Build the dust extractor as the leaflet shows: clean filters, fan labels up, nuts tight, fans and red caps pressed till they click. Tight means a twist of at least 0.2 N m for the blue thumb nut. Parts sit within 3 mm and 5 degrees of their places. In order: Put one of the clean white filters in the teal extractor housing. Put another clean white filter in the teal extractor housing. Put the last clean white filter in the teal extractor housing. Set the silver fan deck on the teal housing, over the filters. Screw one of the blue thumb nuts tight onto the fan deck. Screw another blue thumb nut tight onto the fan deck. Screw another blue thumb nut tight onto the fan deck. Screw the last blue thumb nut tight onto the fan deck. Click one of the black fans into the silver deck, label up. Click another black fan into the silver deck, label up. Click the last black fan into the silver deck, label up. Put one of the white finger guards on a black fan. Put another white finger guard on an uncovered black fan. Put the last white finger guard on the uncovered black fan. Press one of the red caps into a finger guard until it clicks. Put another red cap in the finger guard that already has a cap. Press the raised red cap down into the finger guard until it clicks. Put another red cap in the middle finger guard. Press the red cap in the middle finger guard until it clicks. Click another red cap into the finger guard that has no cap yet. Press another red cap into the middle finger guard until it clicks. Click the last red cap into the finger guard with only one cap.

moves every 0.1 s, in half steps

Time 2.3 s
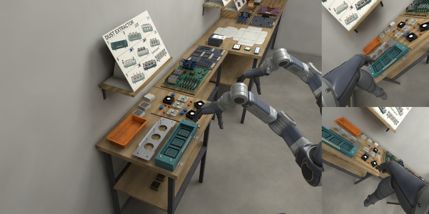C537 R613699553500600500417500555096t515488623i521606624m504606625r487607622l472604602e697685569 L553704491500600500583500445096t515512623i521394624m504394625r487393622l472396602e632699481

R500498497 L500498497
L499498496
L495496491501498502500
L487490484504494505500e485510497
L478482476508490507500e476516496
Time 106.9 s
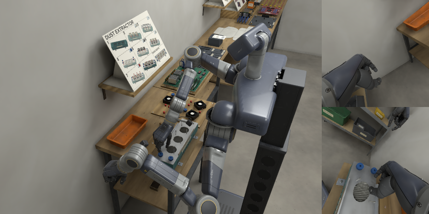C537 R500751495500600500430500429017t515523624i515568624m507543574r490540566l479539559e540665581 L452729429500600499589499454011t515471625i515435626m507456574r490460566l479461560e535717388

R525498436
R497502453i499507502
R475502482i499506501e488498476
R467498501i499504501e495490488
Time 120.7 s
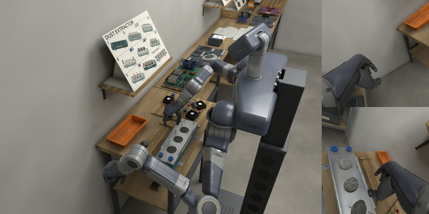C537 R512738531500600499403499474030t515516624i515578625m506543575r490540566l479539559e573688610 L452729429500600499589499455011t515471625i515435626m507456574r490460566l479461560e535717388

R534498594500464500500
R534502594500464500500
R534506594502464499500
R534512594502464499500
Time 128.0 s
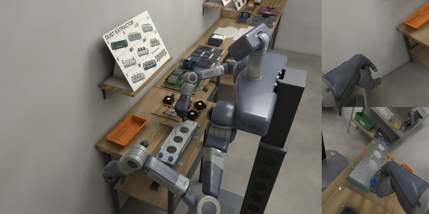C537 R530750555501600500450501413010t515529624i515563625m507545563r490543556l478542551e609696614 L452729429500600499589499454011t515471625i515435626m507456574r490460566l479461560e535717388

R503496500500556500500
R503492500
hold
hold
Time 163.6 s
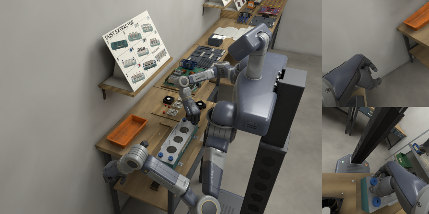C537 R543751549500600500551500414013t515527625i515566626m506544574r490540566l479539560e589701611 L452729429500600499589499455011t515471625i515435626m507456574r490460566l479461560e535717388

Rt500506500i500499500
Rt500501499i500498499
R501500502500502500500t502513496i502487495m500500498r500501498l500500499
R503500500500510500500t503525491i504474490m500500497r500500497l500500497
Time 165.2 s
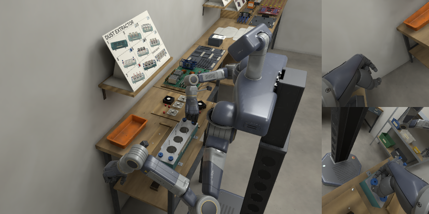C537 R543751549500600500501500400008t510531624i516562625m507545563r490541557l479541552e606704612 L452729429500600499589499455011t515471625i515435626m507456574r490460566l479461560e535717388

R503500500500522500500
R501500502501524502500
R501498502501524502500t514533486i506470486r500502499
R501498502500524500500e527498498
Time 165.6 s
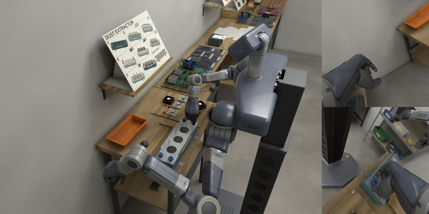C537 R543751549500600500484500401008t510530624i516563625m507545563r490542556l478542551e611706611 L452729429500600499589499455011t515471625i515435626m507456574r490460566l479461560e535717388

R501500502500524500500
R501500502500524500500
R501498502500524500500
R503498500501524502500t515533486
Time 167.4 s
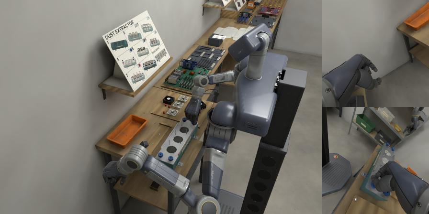C537 R544751547501600499457499410000t526556616i516556625m507546561r490544554l478542549e620707608 L452729428500600500589499455011t515471625i515435626m507456574r490460566l479461560e535717388

Rt491481507i500499501m500500501r500500501l500500501
Ri500497500m500499504r500499503l501499503
Rt492490504i501491497m500498505r500498504l501498504
R500500513t492483506i500499499m500499504r500499504
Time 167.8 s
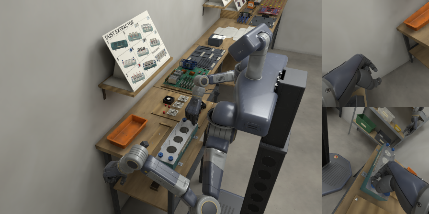C537 R544751547501600499457499410000t524551617i516557626m507545563r490542557l478541552e620707608 L452729428500600500589499455011t515471625i515435626m507456574r490460566l479461560e535717388

R500498513t491464508i499520501m500499504r500499503l500500503
R500494513t490450508i498534500m500500506r500498507l500499503
R500494513t490449506i499533499r500500504
R501494504t492464499i500519498m499500506r500500504l500499502
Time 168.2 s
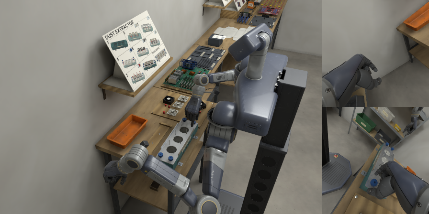C537 R544749549500600500456500410042t516509626i514587627m507544570r490540563l478540556e620706609 L452729429500600499589499454011t515471625i515435626m507456574r490460566l479461560e535717388

R502486499t498489499i501507499m500500505r500500502l500500502
R503476500500500500500t500499500r500500502
R503470510500502500500t501504500m500500501r500500502l501500502
R505476537500508500500r500499501
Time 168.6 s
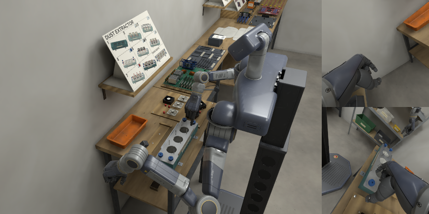C537 R544745550501600500456500410056t514498624i515594626m506544574r490541565l478540558e620704610 L452729429500600499589499455011t515471625i515435626m507456574r490460566l479461560e535717388

R504486567500516500500r500499501
R503502588500522500500l500499501e555494485
R503518598501524502500e556498480
R504528596501524502500e545506479
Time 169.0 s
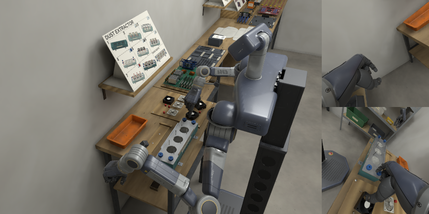C537 R544745568500600500443500418055t515499624i515594626m506544574r490540566l478539559e631703606 L452729429500600499589499454011t515471625i515435626m507456574r490460566l479461560e535717388

R503532583500522500500e532510482
R503534557500516500500e519512485
R503532532e510510490
R501520514503502500500
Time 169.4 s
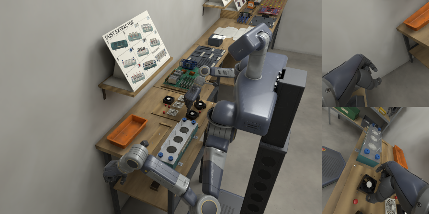C537 R545753581500600499434499425055t515499624i515594626m506544574r490540566l478539559e636706603 L452729429500600499589499454011t515471625i515435626m507456574r490460566l479461560e535717388

hold
hold
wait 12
R503498500
hold
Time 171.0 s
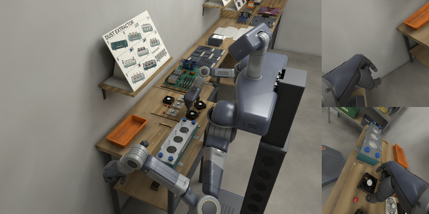C537 R545753582500600500433500425055t515499624i515594626m506544574r490540566l478539559e636706603 L452729429500600499589499455011t515471625i515435626m507456574r490460566l479461560e535717388

hold
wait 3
R500508497t500507501i500496500
R502518496497500500500
R502522496t500506500i500496500
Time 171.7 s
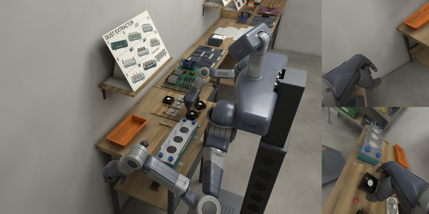C537 R544755581500600499433500425049t515504625i515591626m506544574r490540566l478539559e636707602 L452729429500600499589499455011t515471625i515435626m507456574r490460566l479461560e535717388

R502520499i500496500
R502520499t500502500i500496500
R503518500t500504500i500496500
R501514502i500496500
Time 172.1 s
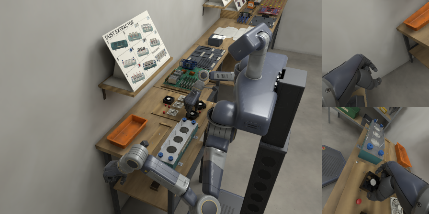C537 R544759581500600499433499425044t515507625i515587626m506544574r490540566l478539559e636709601 L452729429500600499589499455011t515471625i515435626m507456574r490460566l479461560e535717388

R500510500t500503500i500496500
R502504499t500503500i500496500
Rt500503500i500496500
Rt500499500i500499500
Rt501507500i501492500m500500499r500500499l501500499
Rt501516498i501484498m500500497r500500497l501501497
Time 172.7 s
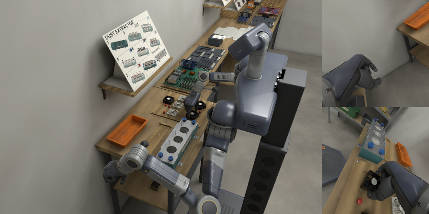C537 R544761581500600499433499425039t515510625i515583626m506544574r490540566l478539559e636710600 L452729429500600499589499455011t515471625i515435626m507456574r490460566l479461560e535717388

Rt502522497i502479497
Rm500500497r500500497l501500497
Rt501523496i502477496m500500497r500500497l500500498
R502496499m500500497r500500497l500500498
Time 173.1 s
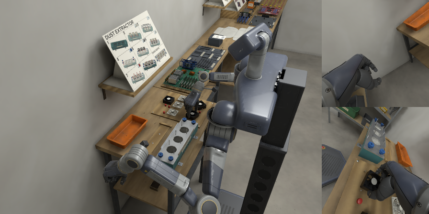C537 R544761581500600499433499425036t515512624i515581626m506544570r490540562l479539555e636710600 L452729429500600499589499455011t515471625i515435626m507456574r490460566l479461560e535717388

R500484497m500500497r500500497l500500498
R499470493m500500497r500500497l500501498
R495452481500498500500e491478518
R489436471500496500500m500500497r500501498l500501498e480470527
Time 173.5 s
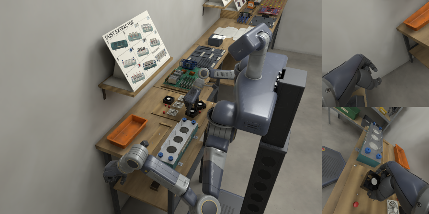C537 R543753578500600499434499425035t515512624i515581626m506544566r490540559l479540553e635707602 L452729429500600499589499455011t515471625i515435626m507456574r490460566l479461560e535717388

R483430457500494500500e467470530
R477430441500492500500e456472531
R472442425500492500500m500501498r500501499l500501499e439474533
R467458416500492500500
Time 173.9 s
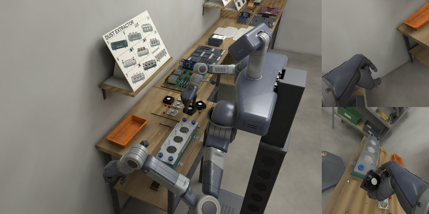C537 R538740567500600500438500422036t515512624i515581626m506544564r490541558l478541552e625701609 L452729429500600499589499455011t515471625i515435626m507456574r490460566l479461560e535717388

R464470413498492501500
R463478411498492501500r499501499
R463486408500492500500e398486514
R464490406500492500500e391484507
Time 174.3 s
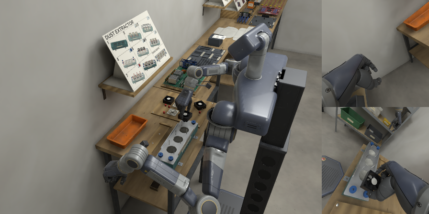C537 R530735547501600500443500418036t515512624i515581626m506545563r490542557l478542551e604698614 L452729429500600499589499455011t515471625i515435626m507456574r490460566l479461560e535717388

R464492406498492501500e388486494
R462492407498492501500
R463494408500492503500
R465496407500492503500
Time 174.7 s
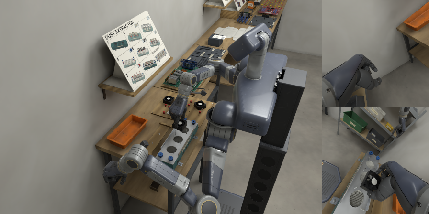C537 R520734524500600500449500414036t515512624i515581626m506545563r490542556l478542551e579695610 L452729429500600499589499455011t515471625i515435626m507456574r490460566l479461560e535717388

R462496407498492501500e396488456
R463498408498492501500
R468504417498494501500
R473510429498494501500
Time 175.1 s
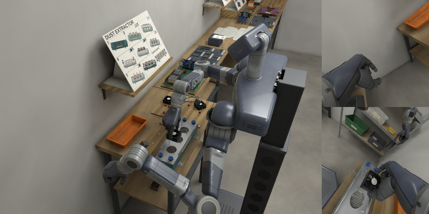C537 R512735504501600499454500411036t515512624i515581626m506545563r490542556l478542551e558694599 L452729429500600499589499455011t515471625i515435626m507456574r490460566l479461560e535717388

R480518451
R490520472
R498512488e492502491
Re497498497
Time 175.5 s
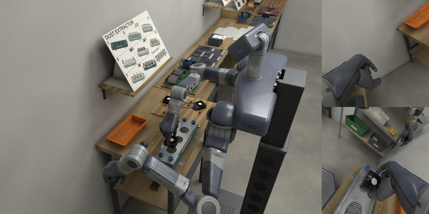C537 R509738498501600499455499411036t515512624i515581626m506545563r490542556l478542551e552695593 L452729429500600499589499455011t515471625i515435626m507456574r490460566l479461560e535717388

hold
hold
hold
R501498502500498500500
R503500503
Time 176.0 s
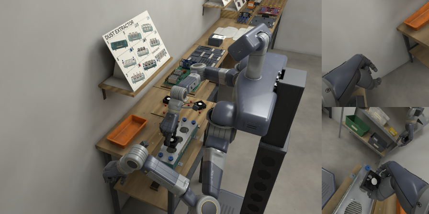C537 R509738498500600499456499410036t515512624i515581626m506545563r490542556l478542551e552695593 L452729429500600499589499455011t515471625i515435626m507456574r490460566l479461560e535717388

R504504502
R504506502497498500500
R504508502
R501508502500500500500
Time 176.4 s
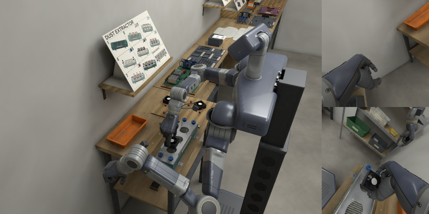C537 R510740499501600498457499410036t515512624i515581626m506545563r490542556l478542551e553697594 L452729429500600499589499455011t515471625i515435626m507456574r490460566l479461560e535717388

R501508502
R503510500
R503510500
R503508500
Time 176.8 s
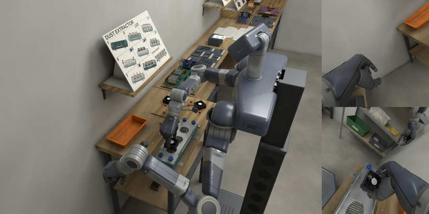C537 R510742498501600498456499410036t515512624i515581626m506545563r490542556l478542551e553698593 L452729429500600499589499455011t515471625i515435626m507456574r490460566l479461560e535717388

R501508502
R501510502
R503510500
R503508500
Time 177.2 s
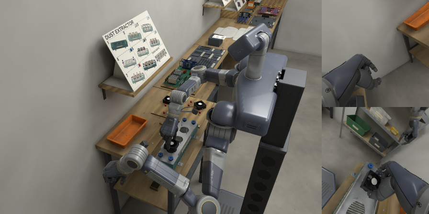C537 R509744498501600498456499410036t515512624i515581626m506545563r490542556l478542551e553699593 L452729429500600499589499455011t515471625i515435626m507456574r490460566l479461560e535717388

R503508500
R504510502
R504510502e501498502
R503508500
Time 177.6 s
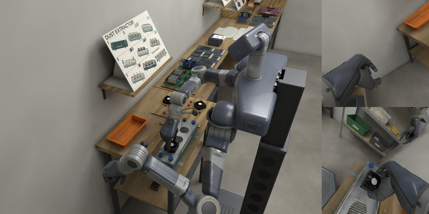C537 R510747499501600498456499410036t515512624i515581626m506545563r490542556l478542551e554700593 L452729429500600499589499455011t515471625i515435626m507456574r490460566l479461560e535717388

R501508502
R503510500
R501510502
R501506502
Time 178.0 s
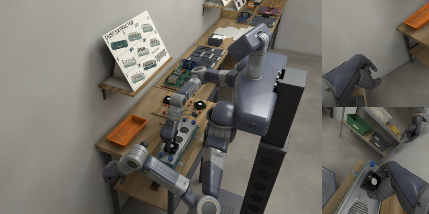C537 R509749499501600498456499410036t515512624i515581625m506545563r490542556l478542551e554701593 L452729429500600499589499455011t515471625i515435626m507456574r490460566l479461560e535717388

hold
hold
R503506500
R503510500
R504514502
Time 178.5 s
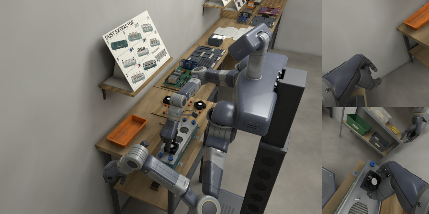C537 R509749498500600498456498410036t515511624i515580625m506545563r490542556l478542551e554701593 L452729429500600499589499455011t515471625i515435626m507456574r490460566l479461560e535717388

R504518502
R503520503
R503524503
hold
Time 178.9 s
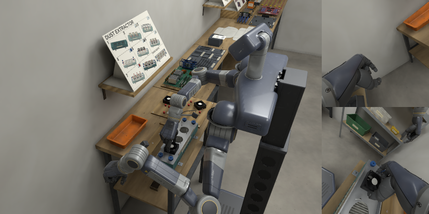C537 R509750498500600498456498410036t515511624i515580625m506545563r490542556l478542551e554702593 L452729429500600499589500455011t515471625i515435626m507456574r490460566l479461560e535717388

R503520503
R503512503
R503502503
R503496503
R503492503
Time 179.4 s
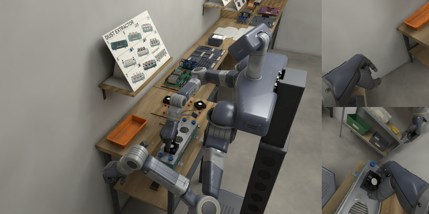C537 R509749498501600498456499410036t515511624i515580625m506545563r490542556l478542551e554702593 L452729429500600499589499455011t515471625i515435626m507456574r490460566l479461560e535717388

R503490503
hold
hold
hold
R503498500
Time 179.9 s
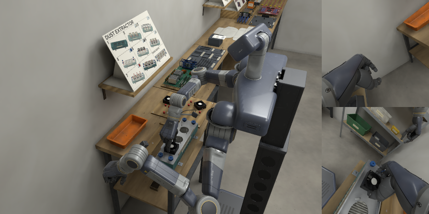C537 R509749498501600498456499410036t515512624i515581625m506545563r490542556l478542551e554702593 L452729429500600499589499455011t515471625i515435626m507456574r490460566l479461560e535717388

hold
hold
hold
R503498500
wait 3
Rt501521497i502478496r500501499
R501496502t501510499i501490499r500501500
R503492503t500499500i500501500r500499500
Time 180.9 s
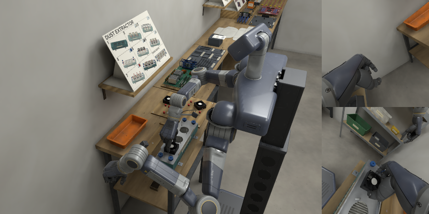C537 R509749498501600498456499410036t515511624i515581625m506545563r490543556l478542551e554702593 L452729429500600499589499455011t515471625i515435626m507456574r490460566l479461560e535717388

R503490503t500498500i500502500r500499500
R503488500t500497500i500502500
R503480500t500496500i500503500
R505472506500502500500t500492500i500508500m500499503r500499502l500499502
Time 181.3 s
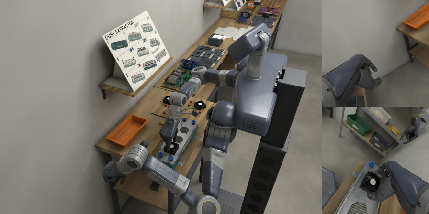C537 R509747499501600498456499410041t515508624i515584625m506545563r490542556l478542551e554701593 L452729429500600499589499455011t515471625i515435626m507456574r490460566l479461560e535717388

R516474528499506498500t500490500i500510500m500499506r500499506l500499503
R527480555497510497500t500493500l501498506
R538486577497514497500m500500506e571496555
R543488589496516495500m500500506r500500502l500500503e590496558
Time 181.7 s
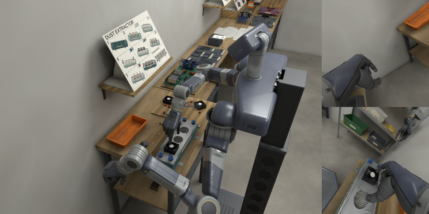C537 R513742507502600497451498413054t515499624i515594626m506544568r490540562l478540555e564699602 L452729429500600499589499455011t515471625i515435626m507456574r490460566l479461560e535717388

R544488594496516495500r500500502l500500502e600500552
R544488594496514495500r500500502e605500543
R544488594496514495500m500500501r500500502
R544488594498516494500r500500502l500500501
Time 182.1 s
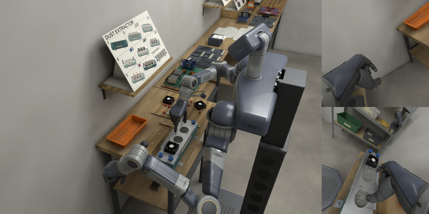C537 R522740527504600493441497419055t515499624i515594625m506544574r490540564l478540558e588700612 L452729429500600499589499455011t515471625i515435626m507456574r490460566l479461560e535717388

R544490594498516494500
R544494594496516495500l501500501e611498502
R544498594496516495500e607496495
R544500594498514494500e598498487
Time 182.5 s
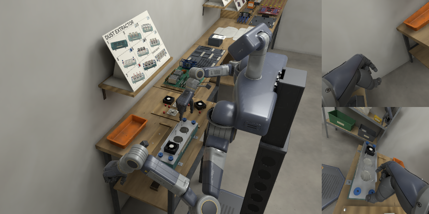C537 R532738548506599490431497428055t515499624i515594625m506544574r490540566l479540559e614700612 L452729429500600499589499455011t515471625i515435626m507456574r490460566l479461560e535717388

R542504595498514494500e590502480
R542508595496516495500e579504473
R544512594496516495500e572504471
R542516592496516495500e558502473
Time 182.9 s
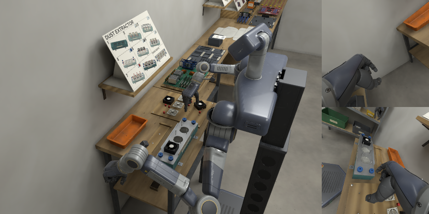C537 R542739571508599485422497438055t515499624i515594625m506544574r490540566l479540559e632701606 L452729429500600499589499455011t515471625i515435626m507456574r490460566l479461560e535717388

R541522591498516494500e546504475
R543528589498516494500e538504477
R541532588496516495500e532504479
R540536586496514495500e520506483
